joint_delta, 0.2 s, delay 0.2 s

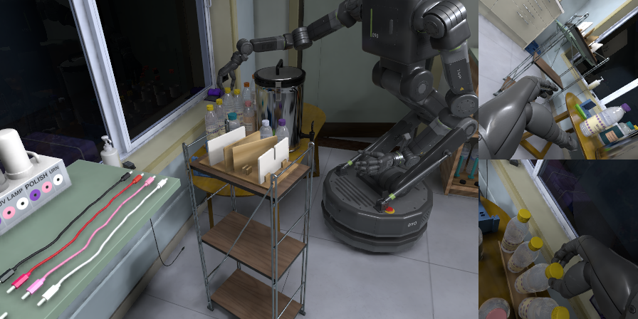R joints 47 51 -31 66 51 -54 11, 608 -494 708, 0 1 -100, 99 -17 0, 22, tips 14 28 124, 24 65 125, 6 64 125, -11 43 56, -22 41 51. L joints -20 8 -31 57 29 68 69, 219 109 520, 75 -66 1, -66 -75 -1, 96, tips 15 10 124, 21 -104 125, 4 -103 125, -12 -104 121, -28 -103 103. Torso joints 197. Base. Camera 1064 1139 1278, -25 -82 -51, -94 32 -6

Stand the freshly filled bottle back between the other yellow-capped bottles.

R484482504462511542476485t504533487i497481493m500485493r500500500l501500501 L500500500499500501501500t500500500i500500500m500500500r500500500l500500500
